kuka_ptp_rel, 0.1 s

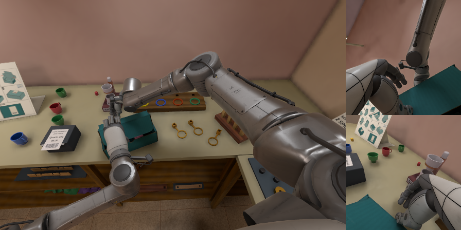R joints 81 26 -103 70 75 -23 65, 764 38 74, -19 31 -93, 95 31 -8, 18, tips 16 34 134, 25 68 135, 7 69 135, -11 69 132. L joints 33 25 -74 109 -52 -86 94, 584 21 173, 79 -2 -61, -61 -9 -79, 49, tips 13 -19 134, 25 -83 136, 7 -84 135, -11 -84 131. Torso joints 774. Base. Head -22 46. Camera 131 -30 674, 64 -26 -72, -37 -93 0

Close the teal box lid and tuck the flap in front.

R: PTP_REL {A1 -0.15, A2 -0.14, A3 -0.03, A4 -0.22, A5 -0.02, A6 0.10, A7 -0.07}
R: GRIP(19.8)
L: PTP_REL {A1 0.20, A2 0.09, A3 0.99, A4 -0.23, A5 4.00, A6 1.31, A7 -0.51}
L: GRIP(49.1)
SET_torso({t1 1.8})
